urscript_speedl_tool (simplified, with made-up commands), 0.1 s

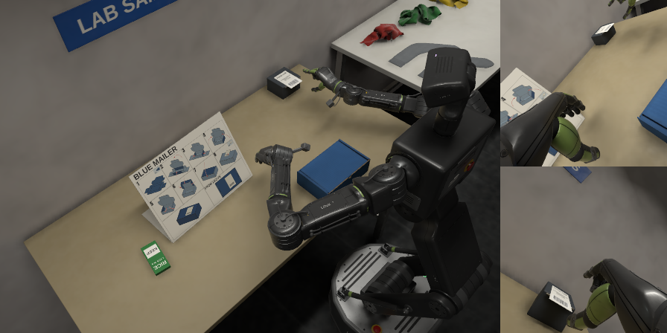R 183 1191 1519, -56 57 60, -38 -82 43, 53, tips 15 0 124, 15 93 127, 6 43 74, -10 40 66, -21 39 60. L 1 1217 1040, -2 100 5, 38 5 -92, 75, tips 15 -2 125, 21 -92 126, 4 -91 126, -12 -92 122, -28 -94 108. Base. Camera 2186, -5 76 65, 100 7 0

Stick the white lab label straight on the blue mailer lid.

right: speedl(in_tool([0.001, -0.012, 0.041, 0.00, 0.00, 0.00]), a=5)
right: rq_move(126)
right: set_thumb([0.001, 0.011, -0.001])
right: set_index([0.000, 0.000, 0.000])
right: set_middle([0.000, 0.000, 0.000])
right: set_ring([0.000, 0.000, 0.000])
right: set_little([0.000, 0.000, 0.000])
left: speedl(in_tool([0.000, 0.000, 0.000, 0.00, 0.00, 0.00]), a=5)
left: rq_move(58)
left: set_thumb([0.000, 0.000, 0.000])
left: set_index([0.000, 0.000, 0.000])
left: set_middle([0.000, 0.000, 0.000])
left: set_ring([0.000, 0.000, 0.000])
left: set_little([0.000, 0.000, 0.000])
set_base([0.000, 0.000, 0.00])
